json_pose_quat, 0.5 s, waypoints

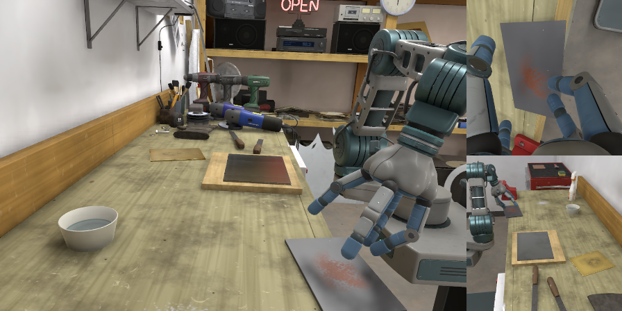R 319 339 61, 34 6 -94, -77 59 -24, 98, tips 0 -98 155, 20 0 159, 0 19 159, -97 0 156. Camera 528 844 337, 3 -96 -28, -100 -4 4
{"arm": {"position": [0.319, 0.339, 0.061], "rotation": [0.166, -0.449, 0.876, -0.050], "gripper": 0.098, "thumb": [0.000, -0.098, 0.155], "index": [0.020, 0.000, 0.159], "middle": [0.000, 0.019, 0.159], "ring": [-0.097, 0.000, 0.156]}}

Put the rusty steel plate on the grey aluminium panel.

{"arm": {"position": [0.289, 0.334, 0.015], "rotation": [0.281, -0.440, 0.848, -0.089], "gripper": 0.095, "thumb": [0.000, -0.097, 0.156], "index": [0.016, 0.000, 0.158], "middle": [0.000, 0.016, 0.158], "ring": [-0.098, 0.000, 0.156]}}
